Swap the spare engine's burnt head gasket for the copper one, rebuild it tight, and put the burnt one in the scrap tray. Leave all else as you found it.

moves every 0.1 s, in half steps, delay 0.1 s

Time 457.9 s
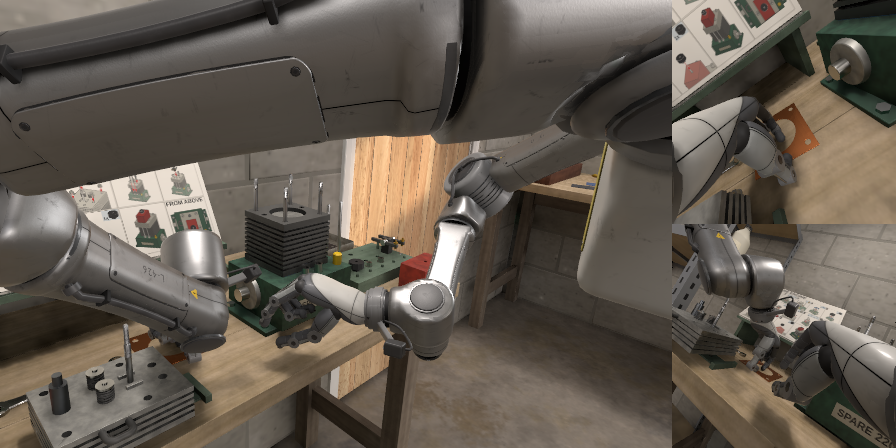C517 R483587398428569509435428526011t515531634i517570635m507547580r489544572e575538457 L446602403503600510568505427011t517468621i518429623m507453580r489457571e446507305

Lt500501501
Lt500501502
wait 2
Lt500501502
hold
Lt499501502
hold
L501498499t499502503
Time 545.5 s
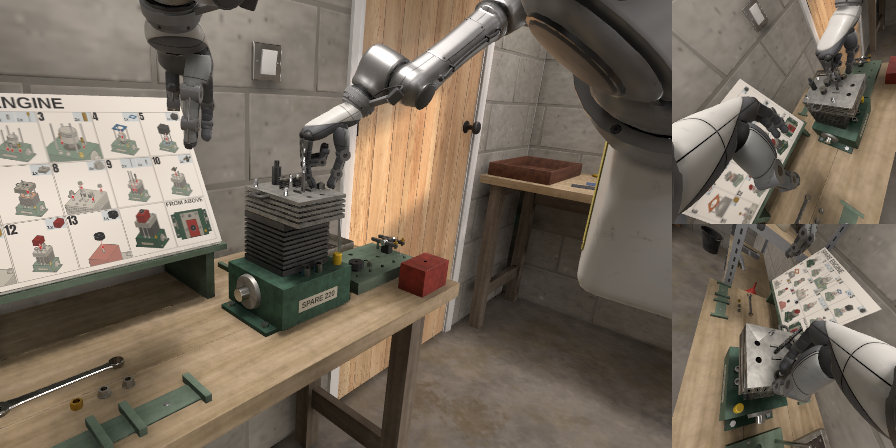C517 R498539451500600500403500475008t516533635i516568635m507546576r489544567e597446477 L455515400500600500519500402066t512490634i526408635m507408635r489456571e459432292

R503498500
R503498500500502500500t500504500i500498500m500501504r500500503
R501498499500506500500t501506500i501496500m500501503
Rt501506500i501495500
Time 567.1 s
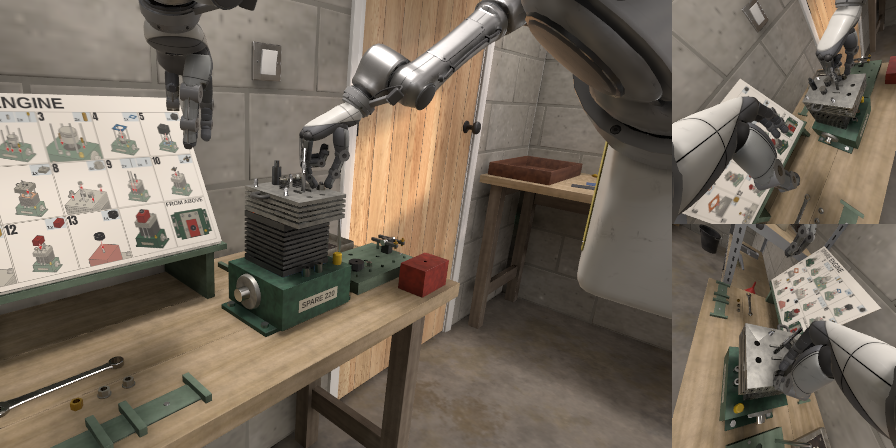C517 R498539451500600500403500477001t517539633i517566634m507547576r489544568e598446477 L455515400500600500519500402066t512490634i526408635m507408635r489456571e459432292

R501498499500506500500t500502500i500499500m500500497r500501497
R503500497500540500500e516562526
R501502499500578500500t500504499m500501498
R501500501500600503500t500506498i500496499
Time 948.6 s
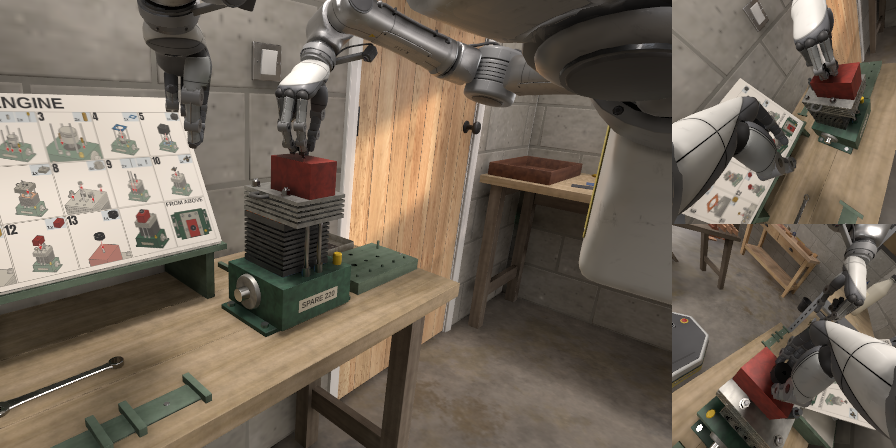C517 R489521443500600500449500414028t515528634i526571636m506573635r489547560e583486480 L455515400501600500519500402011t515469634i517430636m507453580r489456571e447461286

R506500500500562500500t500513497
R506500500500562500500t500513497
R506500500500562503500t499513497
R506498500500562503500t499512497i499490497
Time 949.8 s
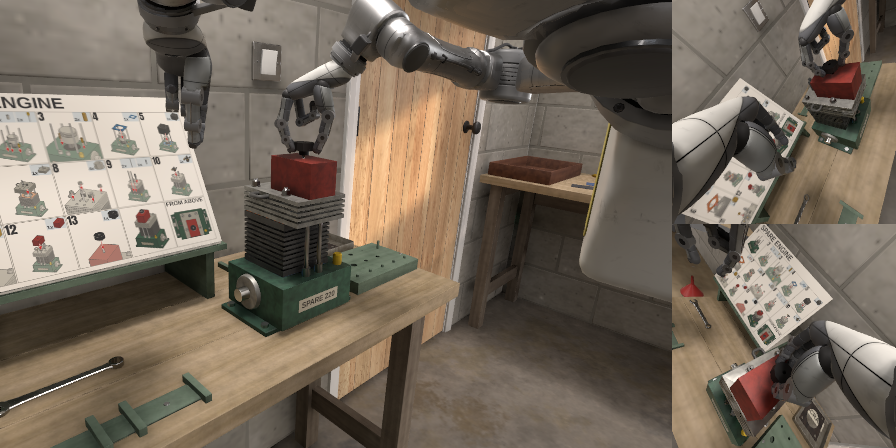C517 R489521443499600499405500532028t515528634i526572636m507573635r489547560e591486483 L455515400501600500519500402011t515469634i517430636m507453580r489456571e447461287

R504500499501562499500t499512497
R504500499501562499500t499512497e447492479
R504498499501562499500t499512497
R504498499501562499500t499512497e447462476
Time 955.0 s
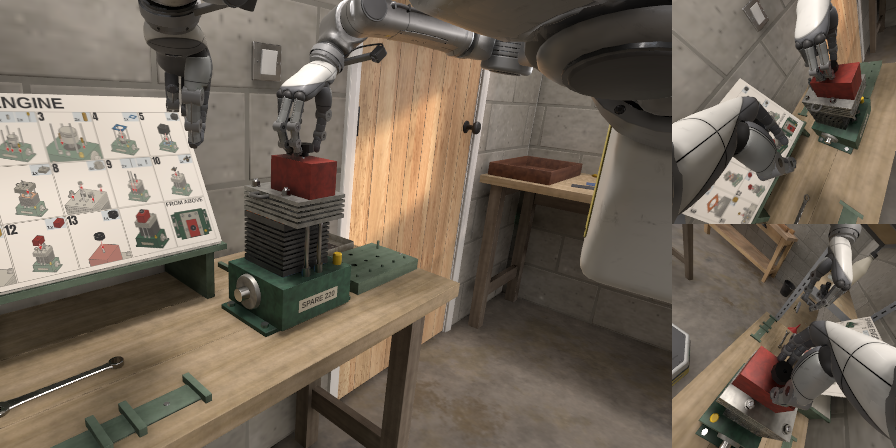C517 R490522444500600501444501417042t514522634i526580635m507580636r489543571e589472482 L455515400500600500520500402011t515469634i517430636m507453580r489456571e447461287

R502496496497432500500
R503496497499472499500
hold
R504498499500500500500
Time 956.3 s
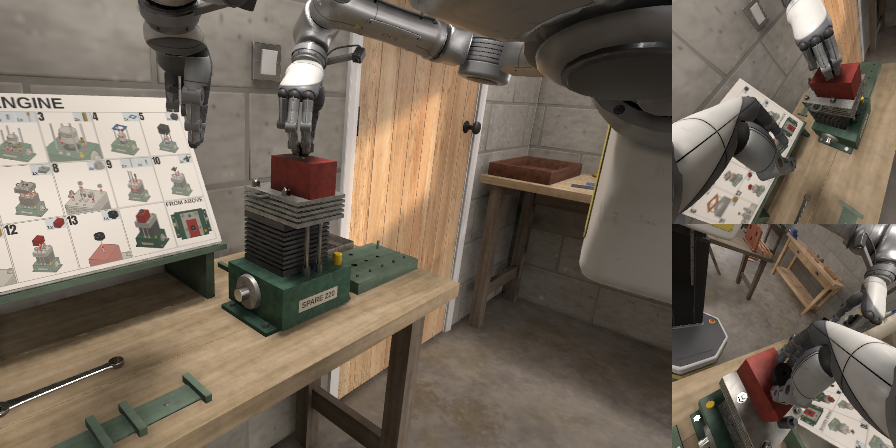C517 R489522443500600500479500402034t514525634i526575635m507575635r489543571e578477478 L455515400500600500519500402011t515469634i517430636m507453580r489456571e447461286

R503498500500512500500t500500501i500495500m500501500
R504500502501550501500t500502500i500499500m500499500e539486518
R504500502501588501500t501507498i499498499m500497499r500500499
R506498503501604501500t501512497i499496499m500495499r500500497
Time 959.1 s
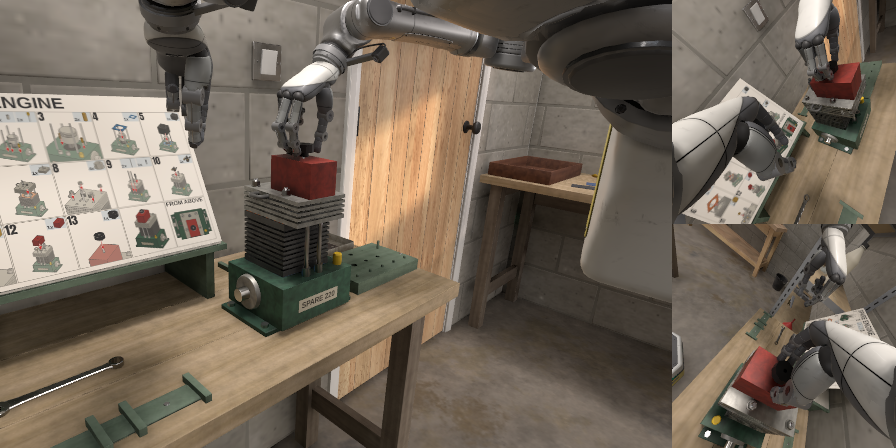C517 R490522444501600501436501423041t514523634i526580636m507579635r489544570e589471482 L455515400500600500520500402011t515469634i517430636m507453580r489456571e447461287

R502496496497436500500t501504500i500494500m500495500
R502498496
R504498499500496500500t501504500i500494500m500495500
R504498499500496500500i500494500m500495500
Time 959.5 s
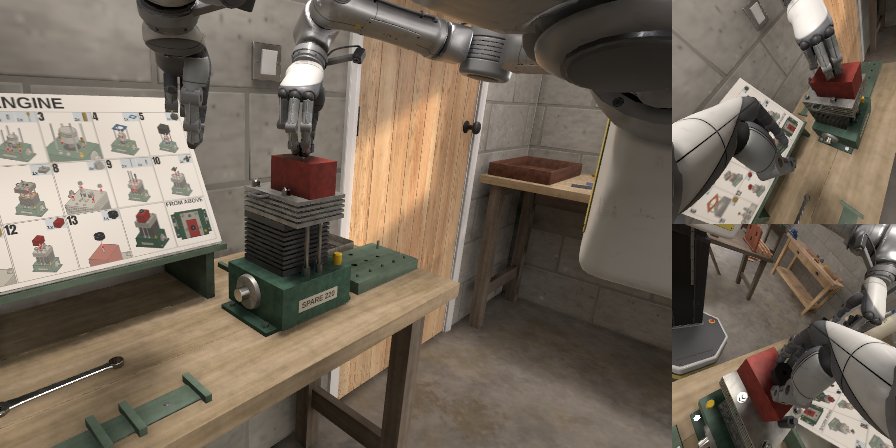C517 R489522443500600500479500402033t514525634i526575636m507575635r489544571e578476478 L454515400501600500519500402011t515469634i517430636m507453580r489456571e447461287

R503498500500500500500t500503501i500494500m500501500
R501498501500512500500t500501500i500498499m500499499
R501500501501550501500t500507498i499497498m500496498r500500499e538486517
R504500502501588501500t501512497i499494498m500493498r500500497
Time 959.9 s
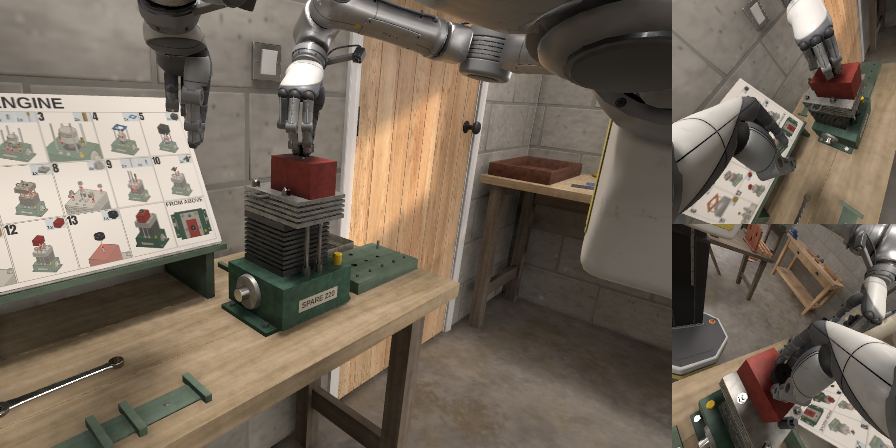C517 R489522443500600500477500403030t515527635i526571636m507575635r489544571e578476478 L455515400500600500519500402011t515469634i517430636m507453580r489456571e447461286

R506498503501604501500t501511498m500495499
R504498502499604501500t501511497i499492498m500494498r500500497
R504498502499602501500t500511497i498491498m500492498r500500497
R504498499500600503500t500511497r500500497e527496508
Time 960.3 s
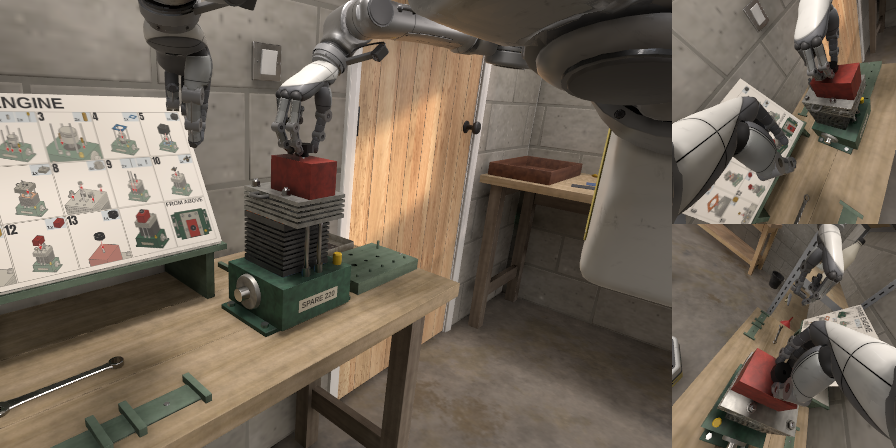C517 R489522443501600501421501439028t515529634i527572636m507574635r489544568e592468482 L455515400500600501520500402011t515469634i517430636m507453580r489456571e447462286

R504498499500600503500t500511498r500500497
R506498500500606503500t500511498r500501497
R506498500501612501500t501511497r500501497
R503498500501614501500t500511497
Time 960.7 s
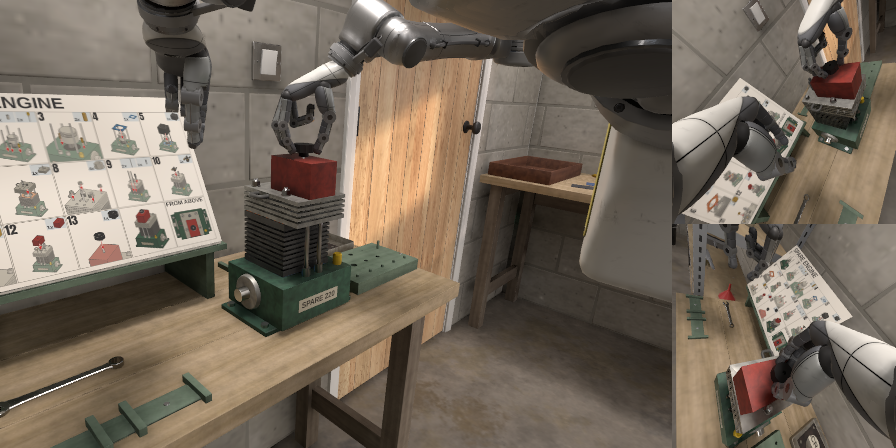C517 R489522443501600499400501509028t515529634i526572636m507574636r489544564e594468483 L455515400501600500520500402011t515469634i517430636m507453580r489456571e447461286

R504498502503614500500t500511497r500501498
R504498502503612500500t501511497e406476456
R506498500501586499500t500506499i499496499m500496499
Rt500501500i500501500m500501500r500499501
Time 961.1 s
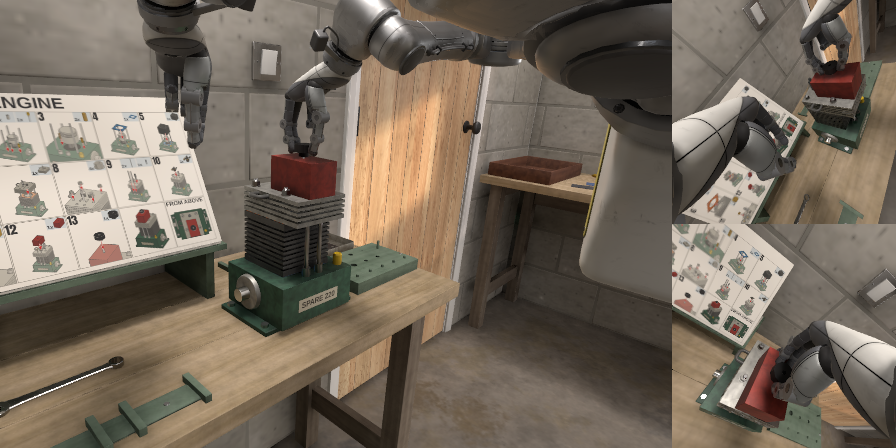C517 R489522443499600499439501579028t515528634i526571636m507574635r489545561e578467477 L455515400501600500519500402011t515469634i517430636m507453580r489456571e447461287

R507498502503482497500t500499500
R507498502501430499500i500501500m500501500
R507498502500398500500m500501500e584510539
R504498502501386501500t500499500i500501500m500502500
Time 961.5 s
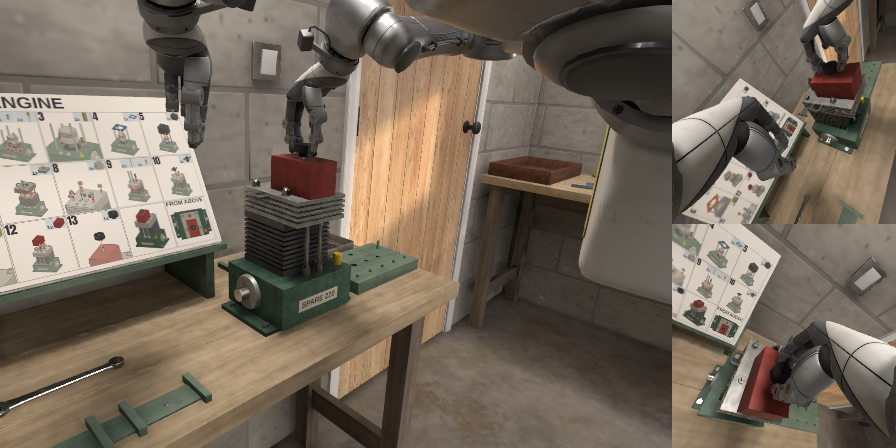C517 R490522443500600500436501577032t515527634i526574636m507575636r489544562e579466477 L455515400500600500519500402011t515469634i517430636m507453580r489456571e447461287

R503498497500384503500t499496500i500504500m500505500r500500501
R503498497499384501500t499495500i499505499m500504500r500499505
R503496500499388501500r500499506
R500494503497396503500i499501499r500499506
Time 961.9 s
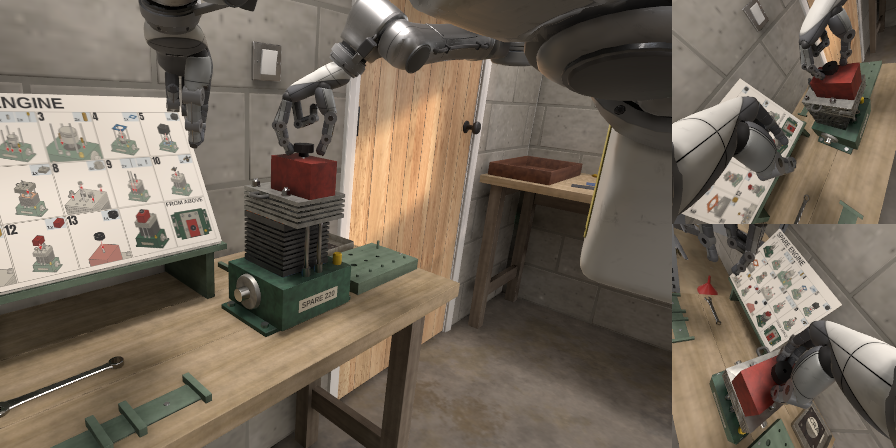C517 R490522443502600501400502505039t514524634i526579636m507580636r489544564e594467483 L455515400500600500520500402011t515469634i517430636m507453580r489456571e447461286

R500494503497400503500i500499500r500500504
R499496501497398503500r500500503e462548495
R499496499497392503500
R501498499499388501500
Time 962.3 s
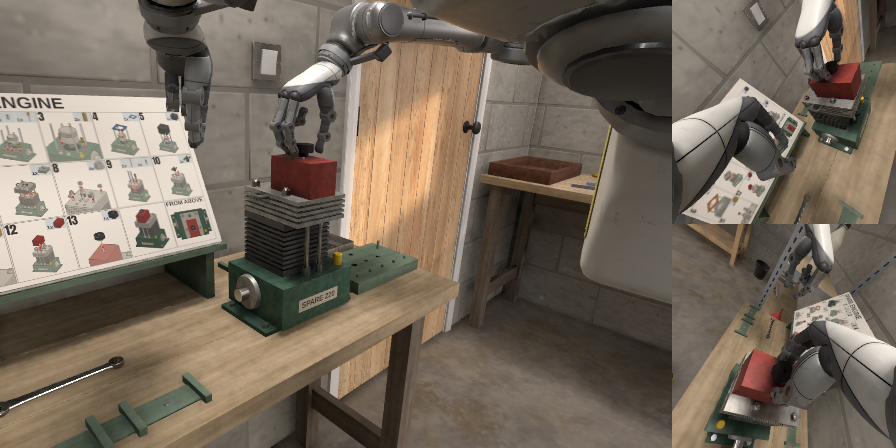C517 R490522444501600501430501429042t514522634i526580635m507580636r489543571e589472482 L455515400500600500520500402011t515469634i517430636m507453580r489456571e447461287

R502496496499398501500t500502500i500498500m500497500
R502496496497440500500t501504500i500495500m500494500
Rt501504500i500495500m500494500
R503498500500496500500t501504500i500495500m500494499
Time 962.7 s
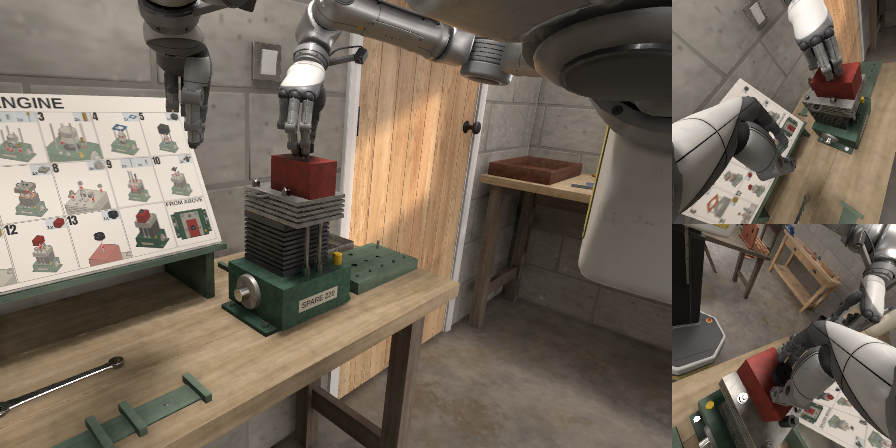C517 R490522443500600500478499402037t514524634i526577635m507577636r489543571e578477478 L455515400500600500519500402011t515469634i517430636m507453580r489456571e447461287

R503498500501496501500t501503500i500495500m500499499
R503498500500500500500t501503500i500495500
R503498500500516500500t500499500i500499500m500499500
R503498500500554500500t500505499i499498499m500496499e546488520
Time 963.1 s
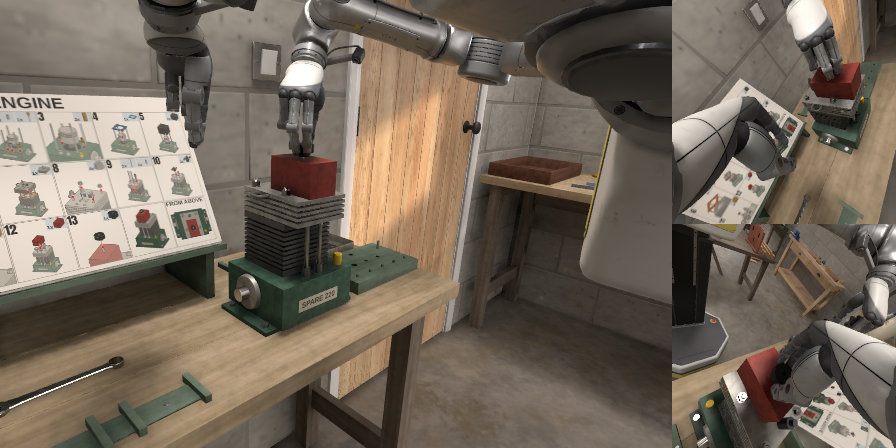C517 R489522443500600500480500402031t515527634i526572636m507575635r489543571e577477477 L455515400500600500519500402011t515469634i517430636m507453580r489456571e447461286

R504498502500580500500t501510498i499496499m499494499r500500497
R506498500499558501500t501509499
R506498500500524503500t500508498i499494498m500495498r500500497
R503498500t500509498i499493498m500494498r500500497
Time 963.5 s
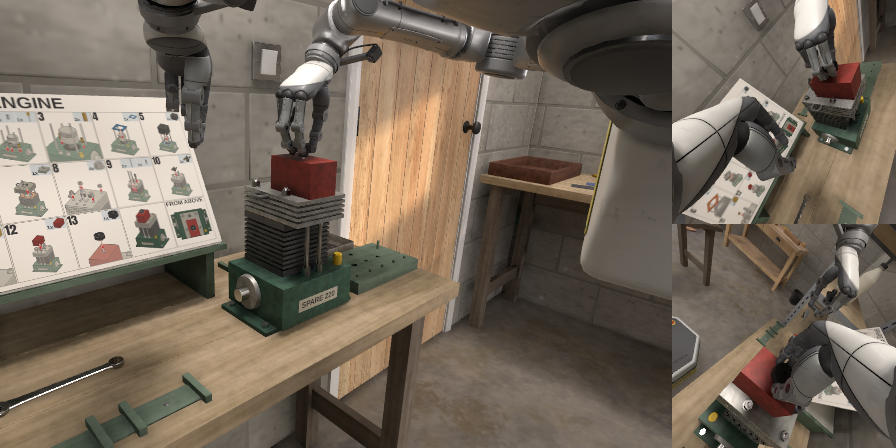C517 R490522443501600500443500418029t515528634i526573636m506574636r489543569e587474481 L455515400500600500520500402011t515469634i517430636m507453580r489456571e447461286

Rt500511497m500493497r500500497
R503498500499508501500t501512497i499492498r500500497
R504498502500546500500t500512497r500501497e525480506
R504498502501582499500t500512497r500501497
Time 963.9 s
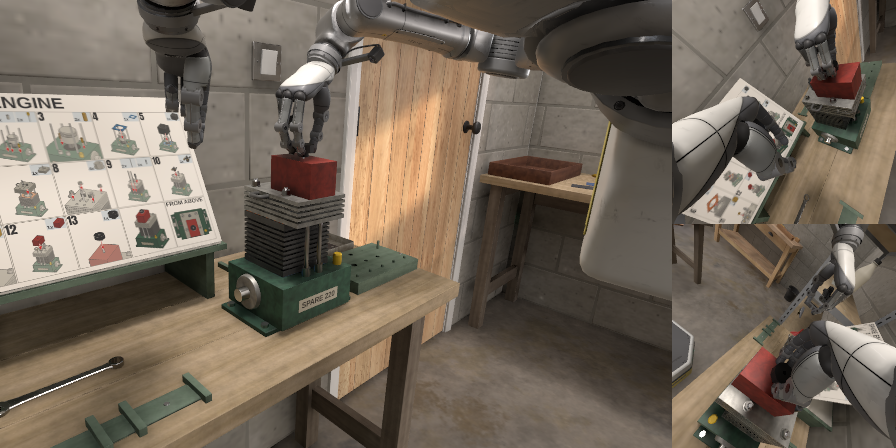C517 R489522443500600500439500421028t515528634i526572635m506573635r490543565e589473482 L455515400501600500519500402011t515469634i517430636m507453580r489456571e447461286

R504498502501598501500t500512497
R506498500500598503500t500511497i498492498r500501498e522504506
R506498500500600503500t500511497e500528503
R504498502500606503500t500511498r500501499
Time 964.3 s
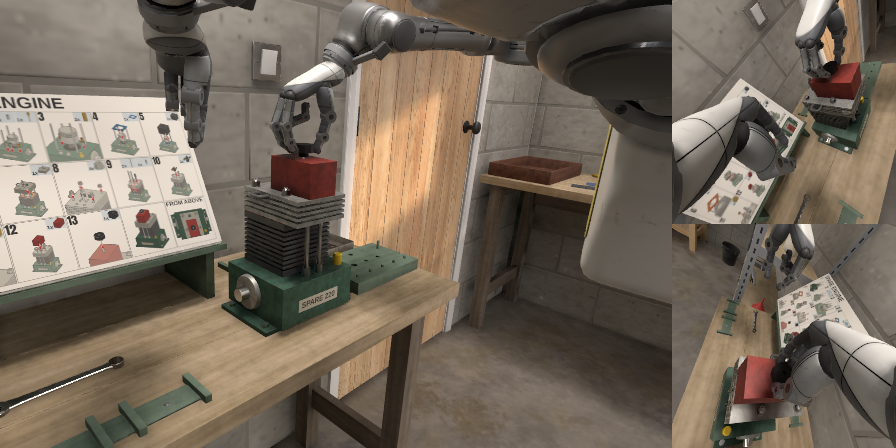C517 R489522443501600500404501473028t515529634i526572635m507574635r489545562e596468483 L455515400500600501520500402011t515469634i517430636m507453580r489456571e447461286

R503498500501612501500t500510498i498491498r499502499
R503498500501614501500t500511498
R504498502501614499500t500511497e413490466
R504498502501612499500t500510497m500493498e405472455
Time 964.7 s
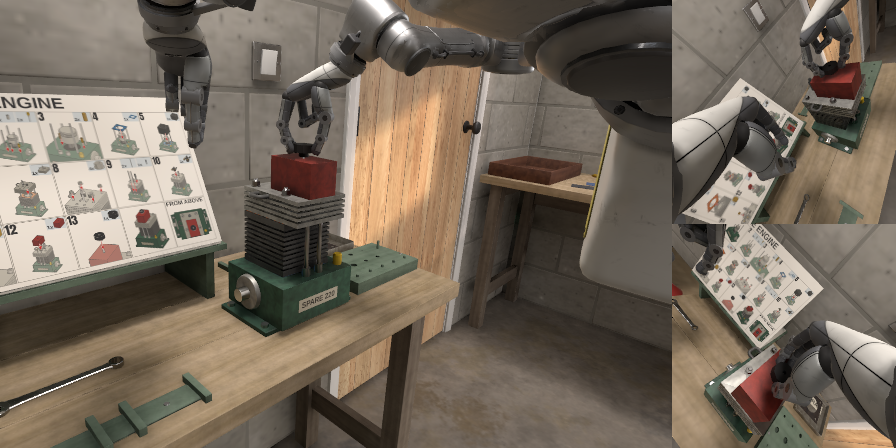C517 R489522443500600499414500550028t515529634i526573636m507574635r489547560e587472481 L455515400500600500520500402011t515469634i517430636m507453580r489456571e447461286

R506498500504582499500t500505499i499496499m500497499
R506496500504534499500t500501500i500501500m500501500
R507498502501476499500t500500501
R507498502500424500500t500499500i500501500m500501500
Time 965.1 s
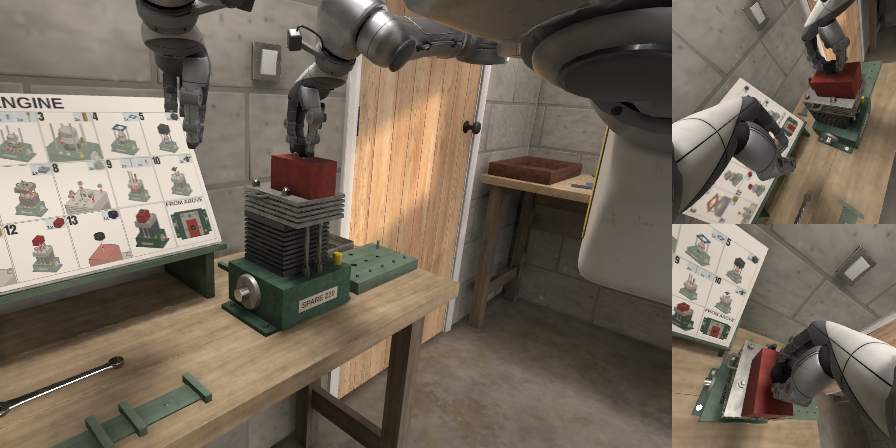C517 R489522443499600500454500589029t515528634i526573636m507574635r488547560e574468475 L454515400501600500519500402011t515469634i517430636m507453580r489456571e447461287

R507498502500394500500i500501500m500501500e582512538
R504498502500386500500t500499499i500501500m500502500
R501498499499386501500t499495500i500505500m500505500r500499501
R501498499499384501500i499505499m500504500r500498505e560490517
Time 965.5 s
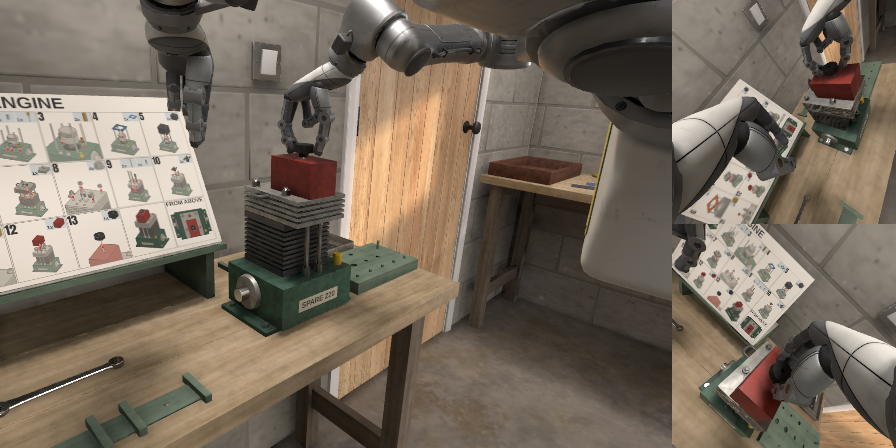C517 R490522444501600500410501543033t515527634i526577636m507576635r488547560e588469481 L455515400500600500519500402011t515469634i517430636m507453580r489456571e447461287

R501496499498388504500i499503499r500499506
R501494501497396503500i499500500r501499506
R500494503497400503500r501499505
R499494501497400503500i500499500r500498504
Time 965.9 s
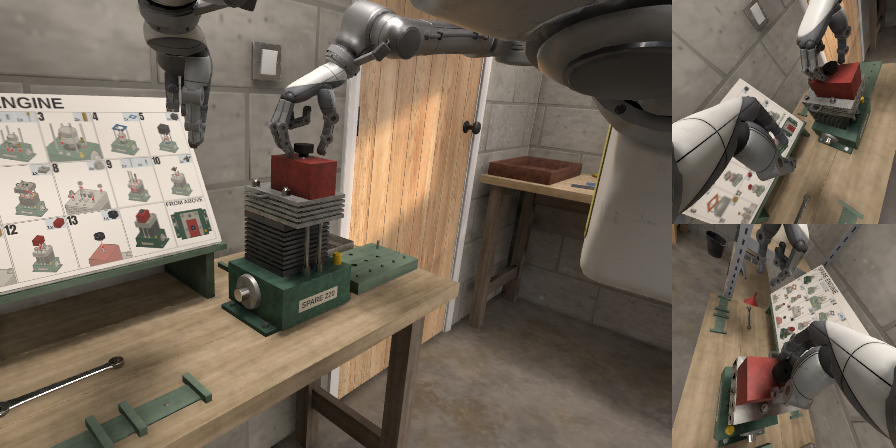C517 R490523444502600501406502466042t514522634i525581635m507580635r489545566e595467483 L455515400500600500520500402011t515469634i517430636m507453580r489456571e447461286

R500496497497396503500r500499503
R500496497499392501500
R499494496499400501500t500502500i500498500m500498500r500500501
R500496494497440500500t501505500i500496500m500495500
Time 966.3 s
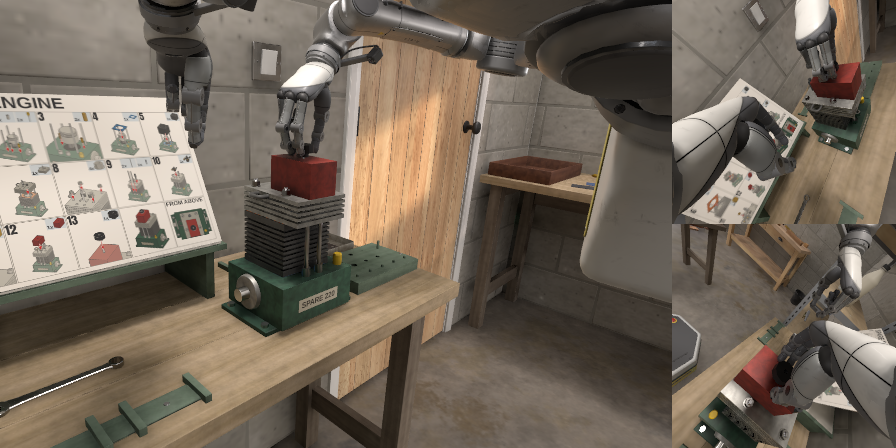C517 R490522444500600501454501411041t514522634i525580635m507580635r489543571e585473480 L455515400500600500520500402011t515469634i517430636m507453580r489456571e447461287

Ri500496500
R504496502500496500500t501504500i500496500m500495500
R504496502500496500500t500499500i500496500m500495500
R503498500500500500500i500496500m501500500
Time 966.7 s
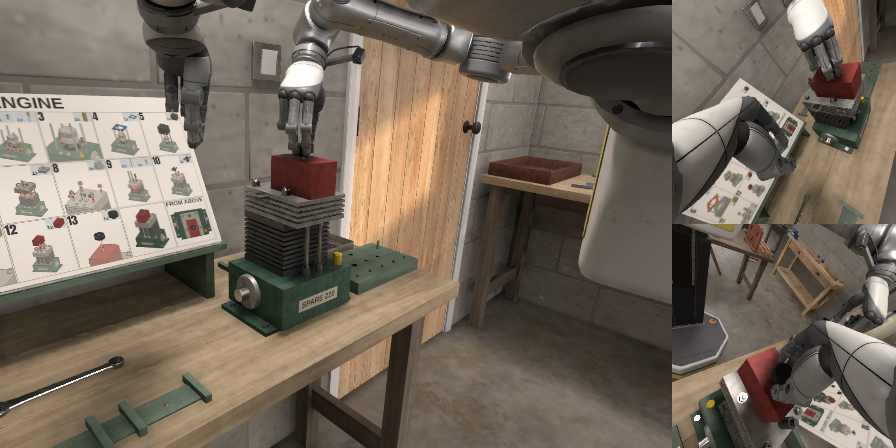C517 R490522443500600500480500402032t515526634i525575635m507575635r489543571e578476478 L455515400500600500519500402011t515469634i517430636m507453580r489456571e447461286

R500498500500516500500i500496500
R501498501501556501500t500502500i500501500m500498500e546484520
R504498502501590501500t501507499i500498499m499495499r500500499
R507498502500604503500t501512498i499495499m499494498r500500497
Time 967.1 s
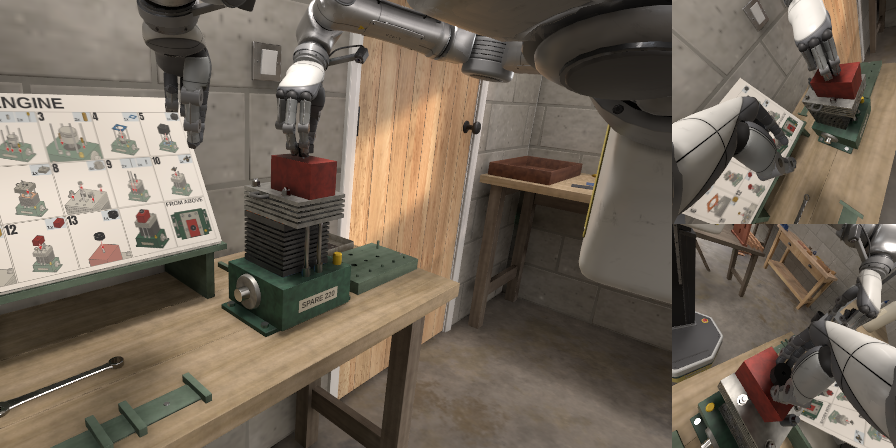C517 R489522443501600500464501407032t514525634i526573636m507574635r489543571e582474479 L454515400501600500519500402011t515469634i517430636m507453580r489456571e447461286

R506498500500604503500t501514497i499493498m500492497
R506498500500602503500t501512497i499493498m500491497r500500497
R504498499500598503500t500511497r500500497e525496506
R504498499500600503500t500511497r500500497e500522503
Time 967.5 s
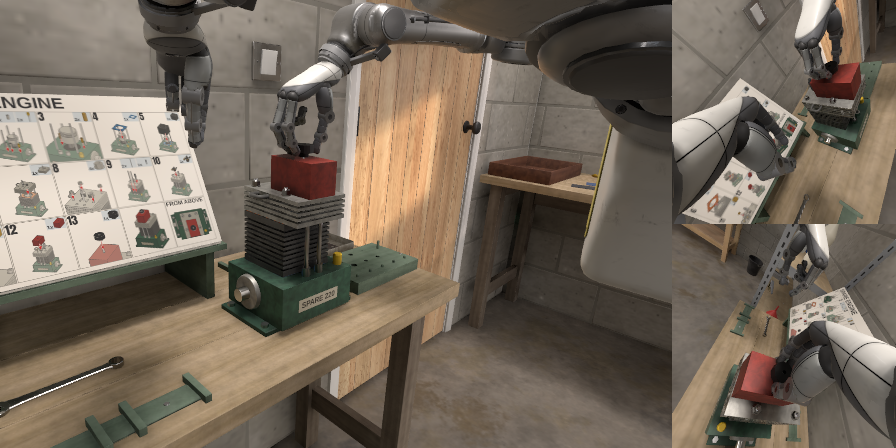C517 R489522444501600501410502457028t515529634i526573635m507574636r489543568e595466483 L455515400501600500520500402011t515469634i517430636m507453580r489456571e447461286

R504498499500606503500t500511497r500501497
R504498499500612503500t500511498r500501497
R503498500500614503500t500511498r500501497
R503496500501614501500t500511498r500501497e410490464
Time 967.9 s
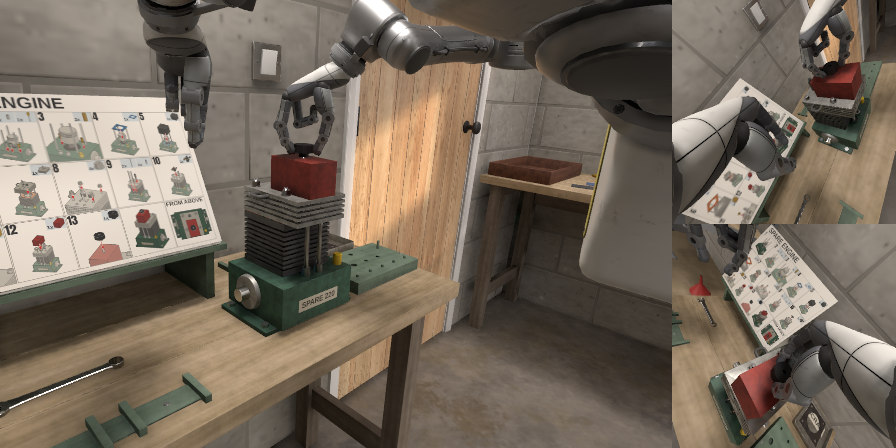C517 R489522443501600499405501531028t515529634i526573635m507574636r489544564e591469482 L455515400501600500519500402011t515469634i517430636m507453580r489456571e447461287

R503498500501612499500t500510497e405472455
R506496500504582499500t500505499i499497500m500496499r500501500
R506496500504534499500t500501500i500501500m500501500r500499502
R507498502501476499500t500499500
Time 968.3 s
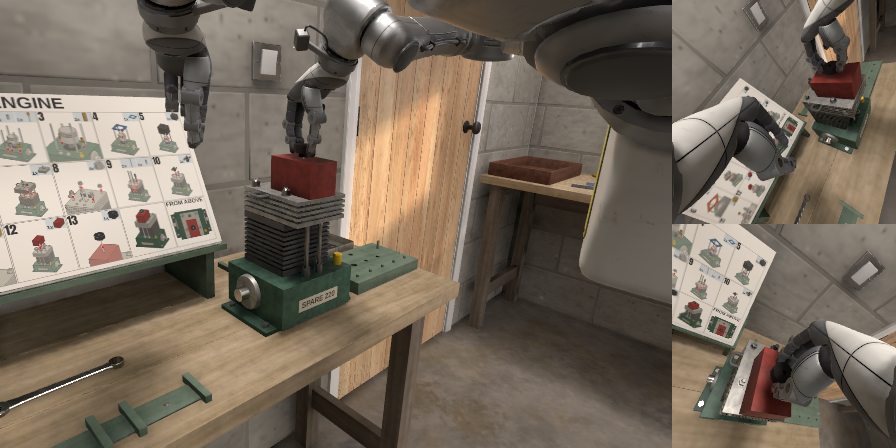C517 R489522443499600499451500587029t515528634i526573635m507574636r489545561e575466475 L454515400501600500519500402011t515469634i517430636m507453580r489456571e447461287

R507498502501426499500i500501500m500501500
R506498503500396500500i500501500m500501500e582510538
R503498500499388501500t500499500i500501500m500502500
R503498497499386501500t499495500i500504500m500505500r500500501
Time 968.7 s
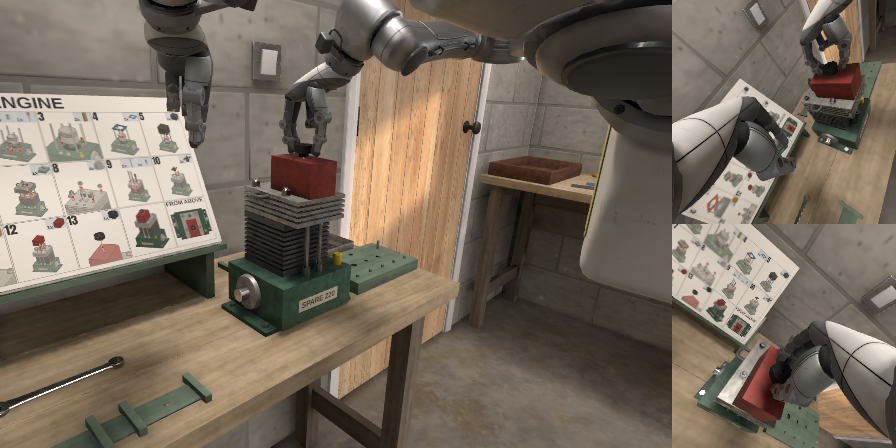C517 R490522444501600500420501560032t515527634i526576636m507575636r489544563e584467480 L455515400500600500519500402011t515469634i517430636m507453580r489456571e447461287

R501498499500386503500i500505500r500499504e556492516
R501496501497390503500i500503500r500499506
R503496503497396503500r500500505
R501496501497400503500r500500504e483528500
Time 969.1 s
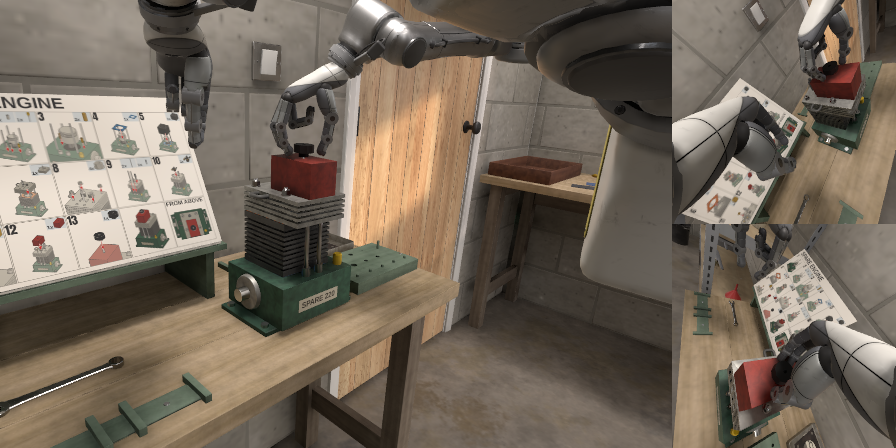C517 R490523443502600501401502483041t514523634i526580636m507580636r489543567e596465483 L455515400500600500520500402011t515469634i517430636m507453580r489456571e447461286

R500496500499398501500i499499500e456558495
R501496499497394500500
R500496497497390500500
R500496494497400500500t500502500i500497500m500496499
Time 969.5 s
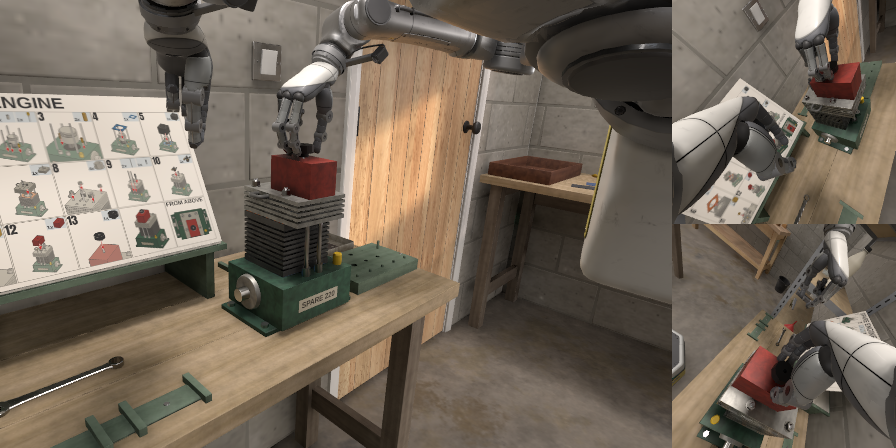C517 R490522444500600501439501421041t514522634i525580636m507580636r489543571e589473482 L455515400500600500520500402011t515469634i517430636m507453580r489456571e447461287

R502498493499444499500t501505500i500495500m500494499
R503498497i500495500m500494500
R506498500500498500500t501504500i500495500m500495500
R506498500500496500500t501504500i500495500m499500500
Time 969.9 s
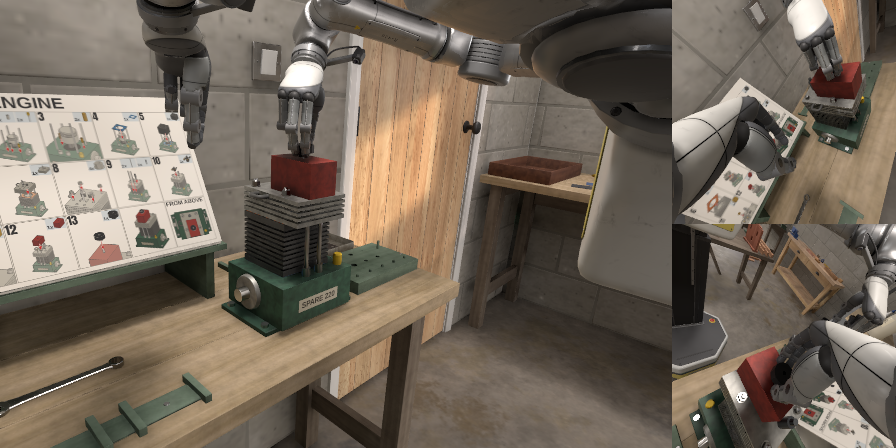C517 R489522443500600500479500402033t515526634i525575636m507575635r489543571e578477478 L455515400501600500519500402011t515469634i517430636m507453580r489456571e447461286

R503498500500500500500t500499500i500495500
R501498499500518500500t500501499i500499499m500498499
R503498500500560500500t500507499i500497499m500495499r500500499e548484521
R504498502500594500500t501511498i499496499m500494499r500500497
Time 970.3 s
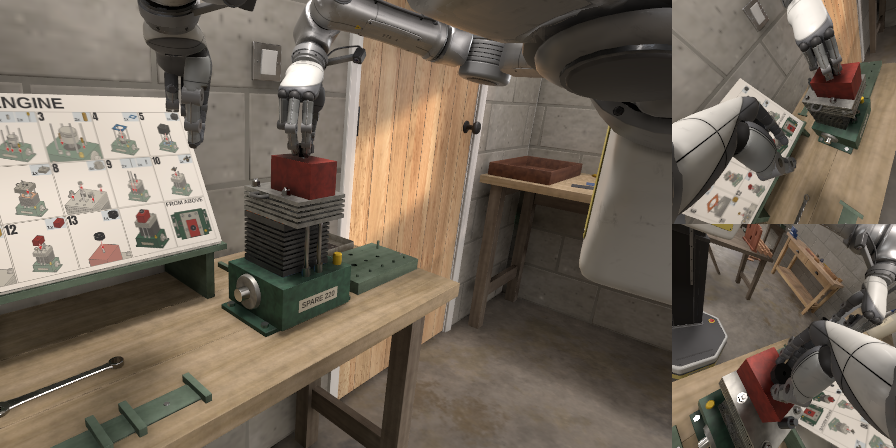C517 R489522443500600500475500403031t515526634i526571636m506575635r489543571e579477478 L455515400501600500519500402011t515469634i517430636m507453580r489456571e447461286

R506498503501606501500t501509498
R504498502500604503500t501509498i499494498m500494498r500500497
R504498502500600503500t500510498i499492498m500493498r500500497
R504498499500598503500t501512497i499491498m500492497r500500497e524510508
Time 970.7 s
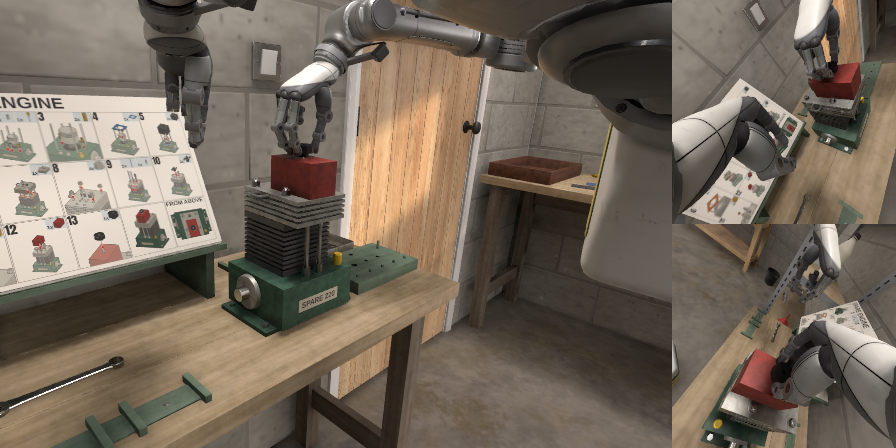C517 R489522443501600501418501443028t515529634i526573636m507574636r489543568e593469483 L455515400500600500520500402011t515469634i517430636m507453580r489456571e447461286

R504498499500602503500t501512497i498491498r500501497
R506498500500608503500t501512497r500501497
R504498499501612501500t501512497r500501497
R503498500501612501500t501511497
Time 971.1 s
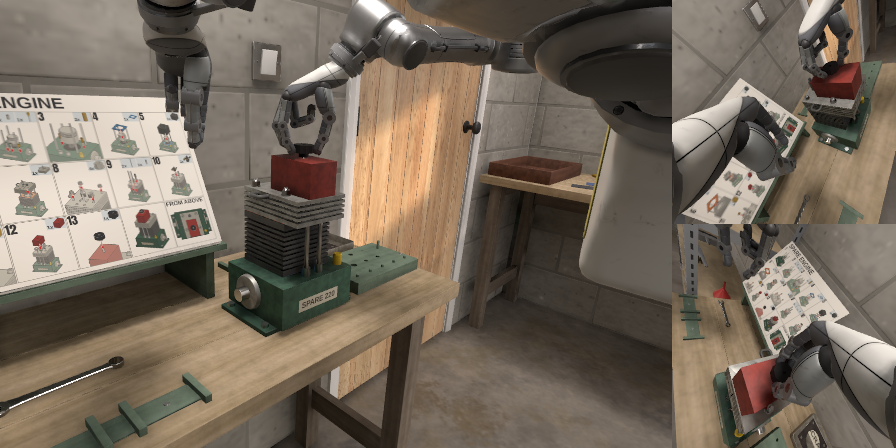C517 R489522443501600499401501513028t515529634i526573636m507574635r489544564e594471483 L455515400501600500520500402011t515469634i517430636m507453580r489456571e447461286

R504498502501580501500t501511497r500501498
R504496502503536500500t501511497
Rt501512497r500502499
Rt501512497
